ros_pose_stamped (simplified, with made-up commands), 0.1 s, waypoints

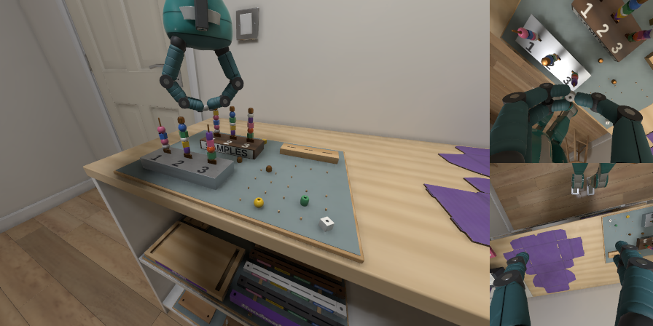R 371 -172 388, 0 0 -100, 0 100 0, 126, tips 0 -75 146, 12 74 147, -12 74 147. L 375 264 137, -5 3 -100, 77 -63 -6, 5, tips 0 13 129, 12 -10 131, -12 -9 131. Base. Head 34 29. Camera 178 51 192, 73 49 -48, 56 -83 0
right_pose: {position: {x: 0.3706, y: -0.1718, z: 0.3876}, orientation: {x: -0.001, y: -1.000, z: 0.000, w: 0.002}}
right_gripper: {position: 0.1261}
right_thumb: {thumb_x: 0.0000, thumb_y: -0.0749, thumb_z: 0.1456}
right_index: {index_x: 0.0115, index_y: 0.0737, index_z: 0.1467}
right_middle: {middle_x: -0.0115, middle_y: 0.0737, middle_z: 0.1467}
left_pose: {position: {x: 0.3746, y: 0.2644, z: 0.1373}, orientation: {x: -0.903, y: -0.430, z: 0.018, w: 0.024}}
left_gripper: {position: 0.0054}
left_thumb: {thumb_x: 0.0000, thumb_y: 0.0130, thumb_z: 0.1290}
left_index: {index_x: 0.0115, index_y: -0.0095, index_z: 0.1306}
left_middle: {middle_x: -0.0115, middle_y: -0.0095, middle_z: 0.1308}
base: {forward: 0.0000, left: 0.0000, turn_left: 0.000}
head: {pan: 0.593, tilt: 0.504}

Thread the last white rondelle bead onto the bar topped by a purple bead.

right_pose: {position: {x: 0.3707, y: -0.1713, z: 0.3876}, orientation: {x: 0.000, y: -1.000, z: 0.000, w: 0.000}}
right_index: {index_x: 0.0115, index_y: 0.0736, index_z: 0.1468}
right_middle: {middle_x: -0.0115, middle_y: 0.0736, middle_z: 0.1468}
left_pose: {position: {x: 0.3780, y: 0.2630, z: 0.1273}, orientation: {x: -0.904, y: -0.426, z: 0.019, w: 0.024}}
left_gripper: {position: 0.0046}
left_thumb: {thumb_x: 0.0000, thumb_y: 0.0124, thumb_z: 0.1285}
left_index: {index_x: 0.0115, index_y: -0.0094, index_z: 0.1301}
left_middle: {middle_x: -0.0115, middle_y: -0.0079, middle_z: 0.1308}
base: {forward: -0.0008, left: -0.0002, turn_left: 0.000}
head: {pan: 0.591, tilt: 0.491}
